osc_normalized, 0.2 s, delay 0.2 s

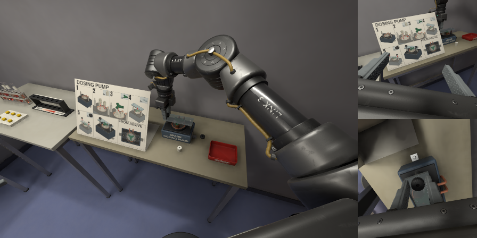R 656 -86 990, 0 0 -100, 80 -60 0, 32. L 446 468 1083, 63 -76 -15, -76 -56 -34, 110. Head -14 44. Camera 130 -20 1467, 70 -17 -70, -24 -97 0

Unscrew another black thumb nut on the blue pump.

[-0.005, -0.001, 0.001, 0.002, -0.002, -0.668, 0.41, 0.000, 0.000, 0.000, 0.000, 0.000, 0.000, -1.00, 0.000, 0.000]
